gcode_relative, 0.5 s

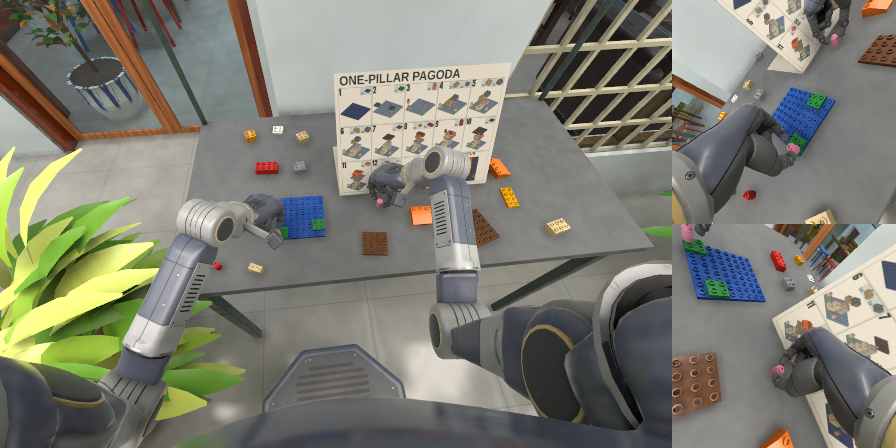R 526 -177 25, 0 0 -100, 77 64 0, 7, tips 15 32 125, 16 64 125, 6 44 75, -10 40 66, -22 39 60. L 457 98 46, 3 -2 -100, -87 49 -4, 10, tips 15 -29 124, 16 -63 126, 7 -45 62, -10 -43 56, -22 -42 51. Base. Camera 100 -8 643, 51 -6 -86, -12 -99 0

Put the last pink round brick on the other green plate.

T1 G91 G1 X-0.3 Y0.0 Z-0.6 A0.0 B0.0 C0.0 S0.0
T1 M100 (thumb) 0.1 9.9 -2.5
T1 M100 (index) 1.0 -8.5 -2.5
T1 M100 (middle) 0.0 0.0 -2.1
T1 M100 (ring) 0.8 0.0 -1.5
T1 M100 (little) 0.5 0.9 -1.4
T2 G91 G1 X-0.5 Y-0.1 Z31.7 A0.0 B0.0 C0.0 S10.8
T2 M100 (index) -0.9 -1.7 -0.2
T2 M100 (middle) 0.1 1.6 9.7
T2 M100 (ring) 0.9 2.1 8.6
T2 M100 (little) 0.5 2.2 5.2
